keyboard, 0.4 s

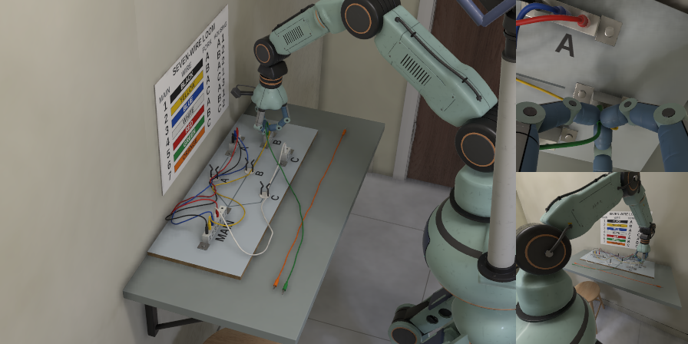R 46 1204 1758, -3 100 1, 52 1 85, 2, tips 0 -11 133, 6 3 132, -7 5 133. Base. Camera 1254, 1 61 79, 100 -2 0

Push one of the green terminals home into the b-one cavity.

> z8 thumb 0 -22 12 index 26 16 19 middle -27 16 20
